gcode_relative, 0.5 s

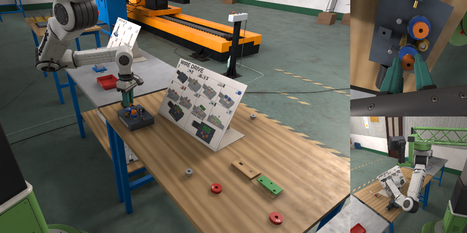R 553 33 98, 0 1 -100, -99 -15 0, 23. Base. Camera -229 -779 695, 70 48 -52, 57 -82 0

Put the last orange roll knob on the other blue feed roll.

G91 G1 X-0.3 Y0.2 Z-13.1 A0.0 B0.0 C0.0 S0.5
